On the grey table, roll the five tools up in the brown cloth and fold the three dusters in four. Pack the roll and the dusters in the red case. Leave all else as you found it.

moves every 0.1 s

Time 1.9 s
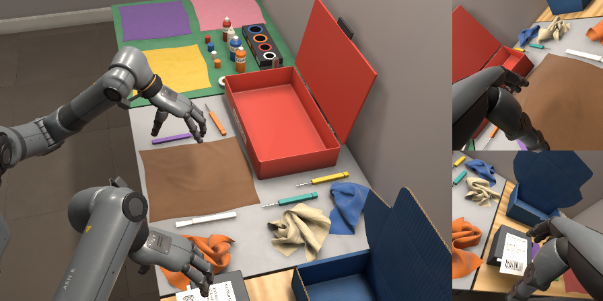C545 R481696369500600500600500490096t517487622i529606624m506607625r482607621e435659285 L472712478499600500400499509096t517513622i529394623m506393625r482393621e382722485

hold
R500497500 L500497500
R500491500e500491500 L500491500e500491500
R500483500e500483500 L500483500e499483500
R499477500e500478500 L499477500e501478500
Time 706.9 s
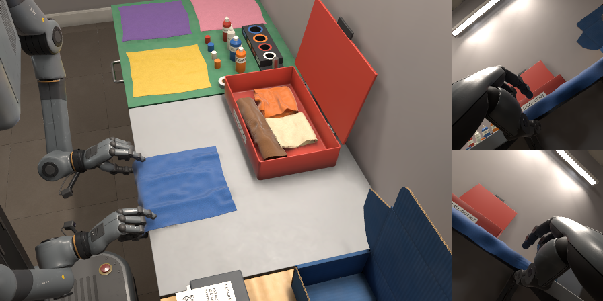C545 R455739425584547526545412515026t517518624i526576625m506544575r487540566e398671354 L442739478587547513453588493026t517483623i526425625m506456575r487460566e383672526

R497495499 L497495500
R498495500 L498494500
R499495500 L499494500
R500494500 L500495499
R500495500 L500495500
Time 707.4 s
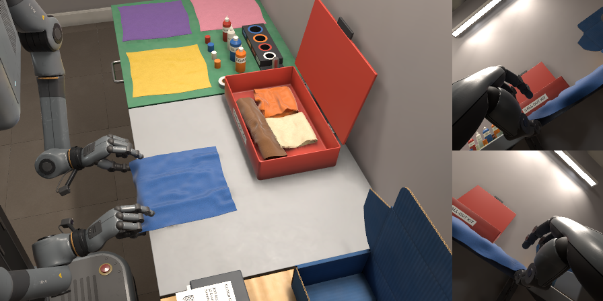C545 R455736425584547526545412515026t517518624i526576625m506544575r487540566e397669352 L441736478587547513453588493026t517483623i526425625m506456575r487460566e382671528

R500496500 L501496500
L501498500
hold
hold
Rt500505500i499494500 Lt500496500i500504500
Lt500495500
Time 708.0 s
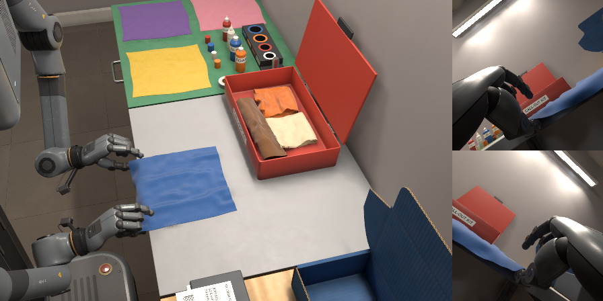C545 R455736425584547526545412514022t517520624i526573625m506544575r487540566e397669351 L442736478587547513453588493023t517481624i526427625m506456575r487460566e383670528

Rt500505500i499494500 Li500505500
Rt500505500i499493500 Lt500496500i500505500
Rt500504500i499493500 Lt500496500i500504500
Rt500505500i499493500 Lt500496500i500505500
Rt500505500i499493500 Lt500496500i500505500
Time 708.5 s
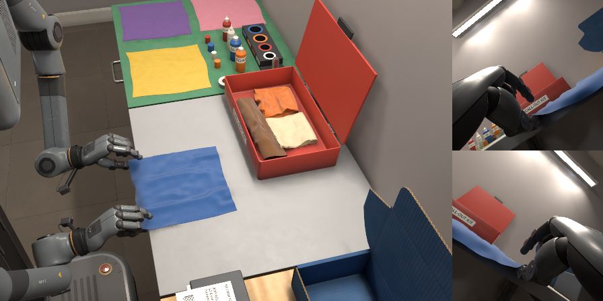C545 R455736425584547526545412514010t517527624i525562626m506544575r487540566e397669351 L442736478587547513453588493013t517475624i525434625m506456575r487460566e383670528

Rt500505500i499493500 Lt500496500i500505500
Rt500505500i499493500 Lt500496500i500505500
Rt500505500i499492499 Lt500496500i500505500
Rt500506500i499492499 Lt500496500i500505500
Rt500506499i499493498 Lt500495500i500505500
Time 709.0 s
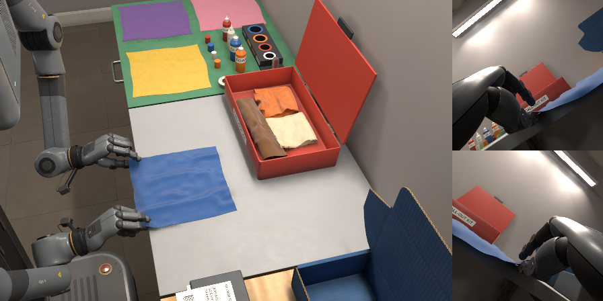C545 R455736425584547526545412514000t517534624i524551625m506544575r487540566e397669351 L442736478587547513453588493003t517469624i524442625m506456575r487460566e383670528

Rt500507500 Lt500495500i500505500
Ri500497499 Lt500495500i500505500
Rt501507499 Lt500495500i500506500
Rt501510499 Lt500494500i500506499
Lt500493499i500506498
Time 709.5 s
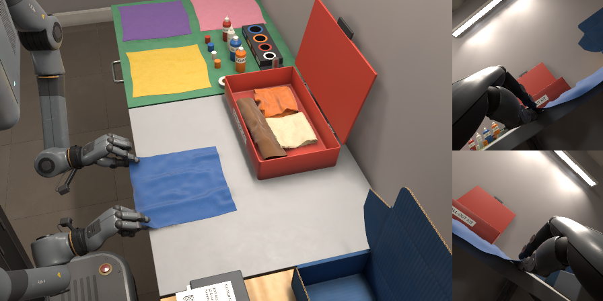C545 R454736425584547526545412514000t516537625i524551625m506544575r487540566e397669351 L441736477587547513453588493000t517465625i524450625m506456575r487460566e382670528

Ri500498499 L501500501t500492499
Rt501510497i499494498m500500499 Lt500491499
Rt501514495i499489496m500500497r500500497
Rt502516494i499486495 Li500501500
Rm500500497r500500497 Lt501490497i499506498m500500499r500500499
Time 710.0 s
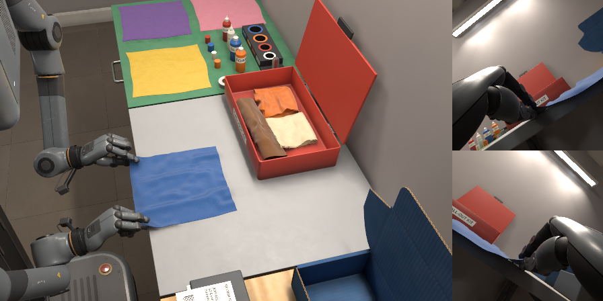C545 R454735425584547526545412514000t515538625i524550625m506544572r487540564e397669351 L441736477587547513453588493000t516462625i524448625m506456575r487460566e382670529

Rt503517495m500500497r500500497 Lt502486495i499511496m500500497r500500497
R502501500m500500497r500500497 Lt502484494i499512495
Rm500500497r500500497 Li499512495m500500497r500500497
R502501500m500500497r500500497 L502501501t502484495m500500497r500500497
R502502500m500500497 L501502501m500500497r500500497
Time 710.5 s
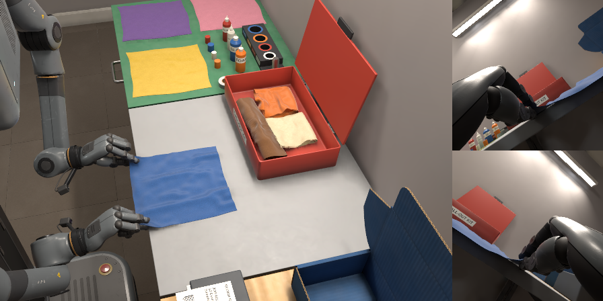C545 R454736425584547526545412514000t515538625i524550625m506544567r487540559e397669351 L441736477587547513453588493000t516461625i524450625m506456570r487460562e382670528

R501503500m500500497r500501498 Lm500500497r500500497
Rm500500497 L501502500m500500497r500500497
R501502500r500501499 L501502500m500500497
R500502500m500501498r500501499 L500502500m500500497r500499498
R500503500r500501499 L500502500m500500497
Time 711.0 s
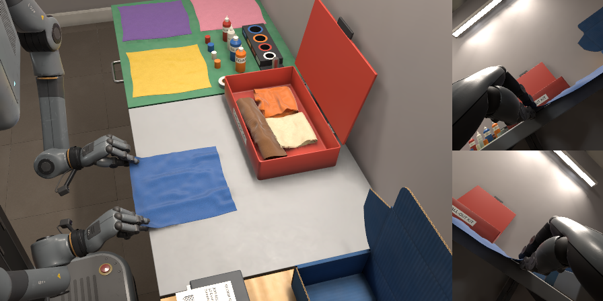C545 R454737424584547526545412514000t515538625i524550625m506545564r487542557e397669352 L441737478587547513454588493000t515461624i524449625m506456566r487459558e382671528

R500503500r500501499 L500502500m500499498r500499499
R500502500 L500502500r500499499
R499503500 L499503500m500499499r500499499
R499503500 L499503500r500499499
R499503500i499487495 L499502500
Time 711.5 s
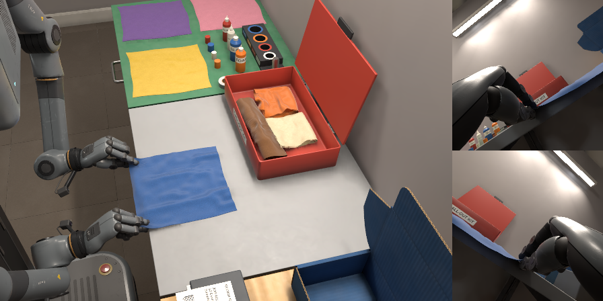C545 R454738424585547526544412514000t515538625i524551625m506545563r486543556e397670352 L440738478587547513454588493000t515461624i524449625m506455563r486458556e382671527

R499504500 L499502499
R499504500 L499503499t503487496i499510496
R498505499t503516495 L499503500t502490497i499507497
L499503501t502489497i499509497m500500501r500500501
R499505500 Li499510496
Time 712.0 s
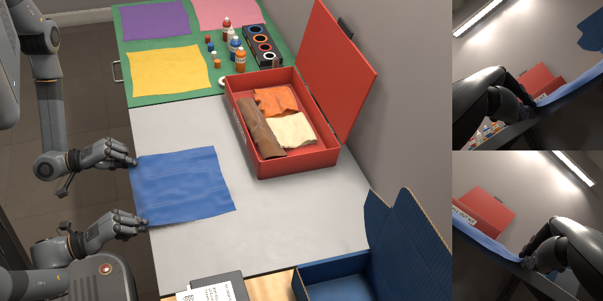C545 R453738424585546526544411514000t515541624i524553626m506545563r486543556e397670353 L439739477587547513454588493000t515460624i524448625m506455564r486457557e381672526

L500502500t503488496i499511496
R500503499 Lt503487495i499512495
Lt503486495m500500499r500500499
R500503499 Lt503487496
Lt503486496i499512495
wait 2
R500501499 L501499501
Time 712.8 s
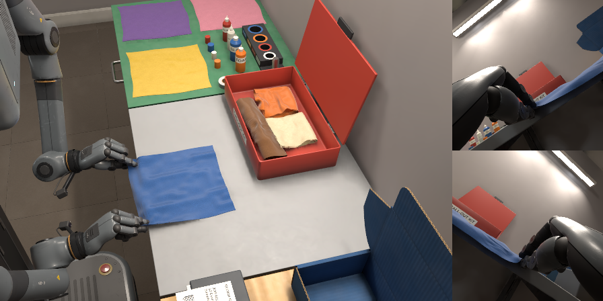C545 R453739424585546526544411514000t514542624i524554626m506545563r486543556e397670353 L439739477587547513454588493000t515459624i524448625m506455563r486457556e381672526

R499499499 L501497500
R499496499499500502500 L501493500500500501500t503488496i499511496
R499491499499500502500 L500490500500500502500t503491497i500508497r500500501
R500488500499500503500 L499488499500500503500t503492498i500507498m500500502r500500502e505493512
R501486501499500504500 L500487500500500504500m500501503
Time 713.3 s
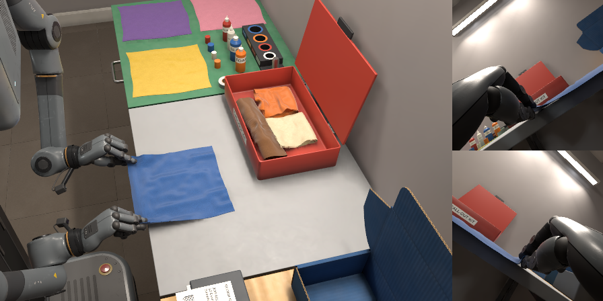C545 R453735424583550526547413515000t514542624i524552625m506545563r486543556e396668349 L439735477586550513451587493000t514461624i524450625m506455564r486457557e382670530

R502486500499500505500 L502486501499500505500m500501503r500501502
R503486500498500505500 L502486501499500505500i499507498r500501502
R503487501498500504500 L503487500499500504500m500500501
R503489501499500504500 L503489500500500504500m500500501
R502493501 L502493501
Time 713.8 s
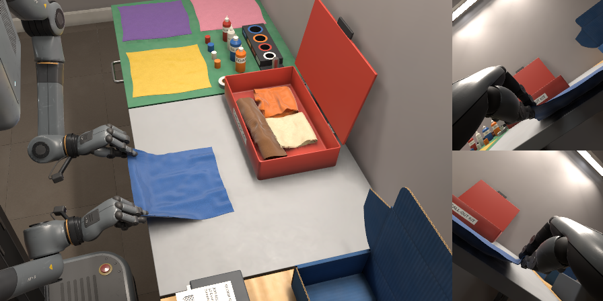C545 R454728424578558524555419518000t514542624i524552625m506545563r486543556e395663342 L440728477581558512443582491000t514459624i524448625m506456567r487458560e383665537

R502496500500500501500 L502496501500500501500
R501498500
hold
hold
hold
R502497501500500501500e496498499 L501497500499500501500
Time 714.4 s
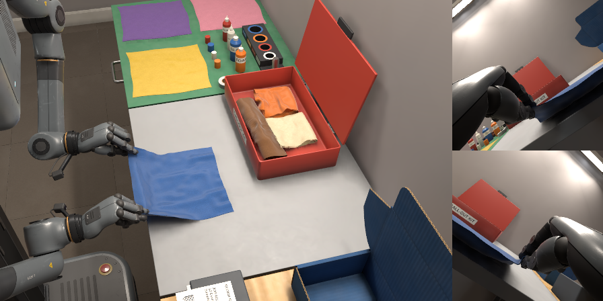C545 R454727425577559524556419518000t514542624i524552625m506545563r486543556e395662342 L441727478580558512442581491000t514459624i524448625m506456567r487458560e383664538

R504494501499500502500 L503494501499500502500
R506489501499500503500 L507489502500501504500
R510484502499500505500 L510484502500500505500
R513480503498500507500 L513480503499500506500
R514478504497500507500 L515478504499500507500
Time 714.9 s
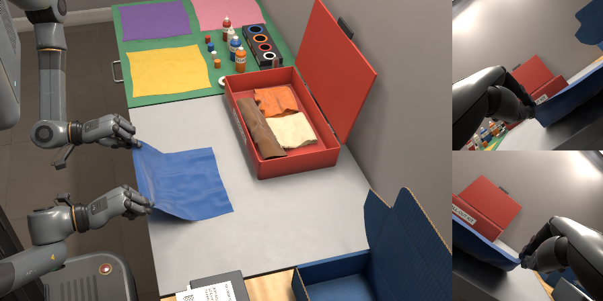C545 R459720426572565523562424520000t514542624i524552625m506545563r486543556e394658338 L445720479575565511436576490000t514459624i524448625m506456567r487458560e385659544

R514477504498500507500 L514477504499500508500e507482516
R515477504498501507500 L514476504499500508500
R515477503498501507500 L515477503499500507500
R514477503498500508500 L515477503499500507500
R515477504498500507500 L515477504499500507500
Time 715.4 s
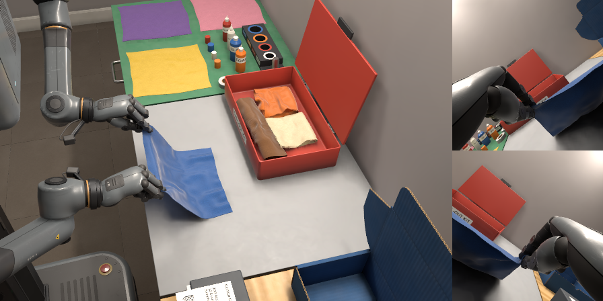C545 R467708428562576519573435523000t514542624i524552625m506545563r486543556e392655334 L453708481565576510425565489000t514459624i524448625m506456567r487458560e387649552

R515477504498500507500 L515477504499500507500e506483511
R515477504497500507500 L515477504499500507500e508482510
R515477504497500507500 L515477504499500507500
R516477504498501507500 L516477504499500507500
R516477503498501507500 L516478504499500508500
